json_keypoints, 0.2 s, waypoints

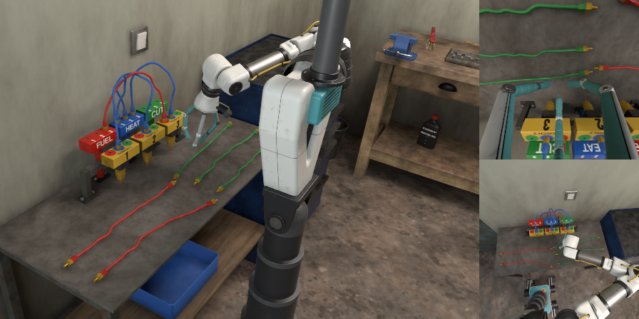R 476 -311 112, 26 0 -96, 50 86 14, 40, tips 0 -26 199, 23 13 200, -23 13 199. Base. Camera -289 876 929, 38 -76 -53, -87 -49 8
{"arm": {"points": [444.6, -311.5, 227.9, 461.4, -337.0, 108.1, 491.0, -285.8, 116.2], "thumb": [0.0, -26.3, 199.3], "index": [22.7, 13.4, 199.7], "middle": [-22.7, 13.0, 199.5]}, "base": [0.0, 0.0, 0.000]}

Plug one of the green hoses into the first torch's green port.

{"arm": {"points": [434.8, -292.4, 257.7, 434.3, -309.9, 135.3, 472.5, -264.6, 143.3], "thumb": [0.0, -26.5, 199.4], "index": [22.2, 13.2, 199.4], "middle": [-22.2, 12.7, 199.2]}, "base": [0.1, 0.0, 0.000]}
